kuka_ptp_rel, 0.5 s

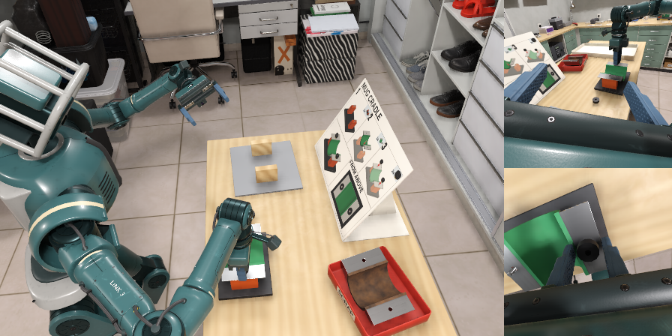R joints 89 74 -89 121 -90 90 74, 375 -316 91, 0 0 -100, -46 -89 0, 39. L joints 38 44 -19 104 124 -64 110, 467 124 265, 11 -99 -7, -94 -8 -33, 110. Torso joints 384. Base. Camera 207 -893 997, 25 68 -69, 91 -41 -6

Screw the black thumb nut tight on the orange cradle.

R: PTP_REL {A1 1.56, A2 0.12, A3 -1.07, A4 0.21, A5 0.66, A6 0.20, A7 -62.40}
L: PTP_REL {A1 0.19, A2 0.09, A3 -0.10, A4 -0.02, A5 0.11, A6 0.05, A7 0.08}
SET_torso({t1 -1.1})
